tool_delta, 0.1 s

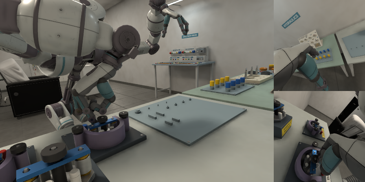R -139 183 446, 1 100 -1, -95 0 -31, 0, tips 30 54 100, 26 60 154, 9 54 93. L 247 -107 1103, 0 100 0, -83 0 55, 119, tips 22 14 152, 30 -130 154, 6 -130 154. Camera 241, -2 23 97, 100 7 0

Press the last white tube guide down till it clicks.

R500499518500500500500t500501500i500500500m500500500 L500499500
